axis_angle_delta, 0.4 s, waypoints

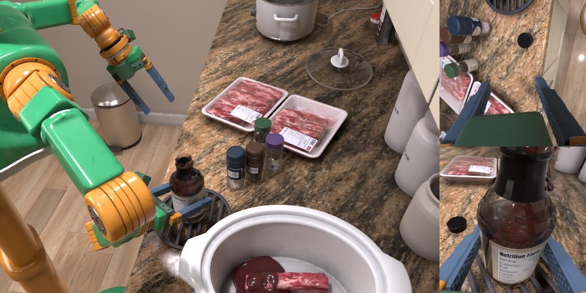R 280 -240 85, 91 19 -37, 21 -98 0, 73. L 327 -28 189, 33 -33 -88, -72 52 -47, 62. Camera 22 -729 716, 42 61 -67, 80 -59 -3

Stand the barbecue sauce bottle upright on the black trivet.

right position: 0.0 0.0 -0.5; rotation: -0.57 -0.82 0.10 0.1; gripper: 6.3
left position: 0.0 0.0 0.0
